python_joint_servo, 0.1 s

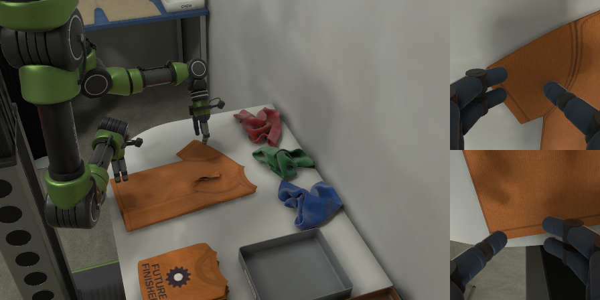R joints -69 -16 102 17 -49 153, 178 103 73, 1 0 -100, 0 -100 0, 35, tips 0 -26 146, 12 25 147, -12 26 147. L joints 10 5 80 40 -92 79, 484 218 63, 1 -1 -100, 0 -100 1, 35, tips 0 27 146, 12 -25 146, -12 -25 146. Torso joints 765. Base. Camera 147 -1087 1152, 23 72 -65, 95 -30 0
right.servo_j([-1.212, -0.284, 1.788, 0.292, -0.861, 2.665])
right.gripper.move(0.035)
right.move_thumb(0.000, -0.026, 0.146)
right.move_index(0.012, 0.025, 0.147)
right.move_middle(-0.012, 0.026, 0.147)
left.servo_j([0.169, 0.086, 1.389, 0.694, -1.599, 1.377])
left.gripper.move(0.035)
left.move_thumb(0.000, 0.027, 0.146)
left.move_index(0.012, -0.025, 0.146)
left.move_middle(-0.012, -0.025, 0.146)
torso.move(0.765)
base.move(0.000, 0.000, 0.000)

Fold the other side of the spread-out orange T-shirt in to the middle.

right.servo_j([-1.234, -0.251, 1.751, 0.278, -0.849, 2.691])
right.move_index(0.012, 0.026, 0.147)
left.gripper.move(0.034)
